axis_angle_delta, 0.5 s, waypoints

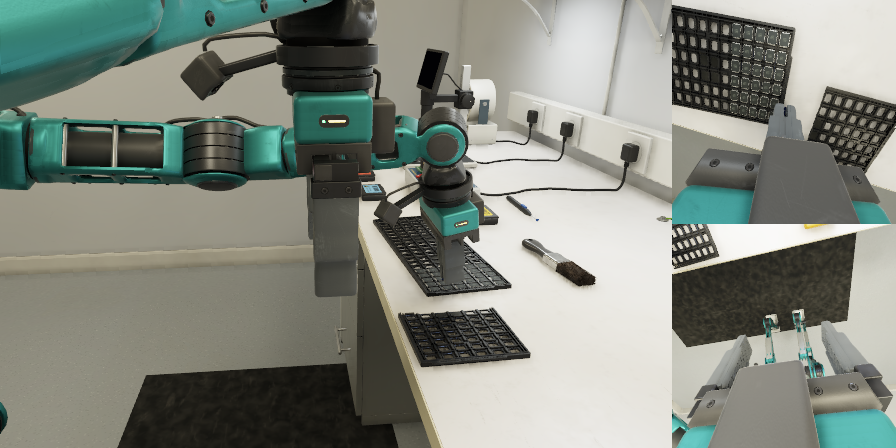R 475 -57 212, 0 0 -100, 0 -100 0, 94. L 674 229 42, 18 14 -97, 10 -99 -13, 3. Camera 447 -430 376, 8 93 -36, 100 -9 0

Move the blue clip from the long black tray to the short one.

right position: 0.0 0.0 -0.1
left position: -3.0 -10.5 0.5; rotation: -0.67 0.72 -0.18 9.1; gripper: 0.3
